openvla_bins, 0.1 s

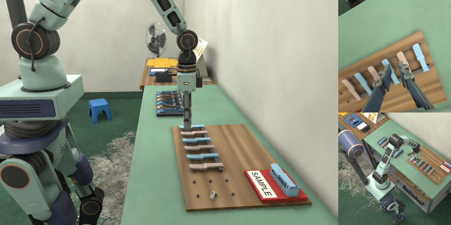R 66 31 864, 4 93 36, 13 -37 92, 21. Base. Camera 435, 0 -93 -38

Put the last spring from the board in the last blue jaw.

131 135 111 128 131 128 40 128 128 128
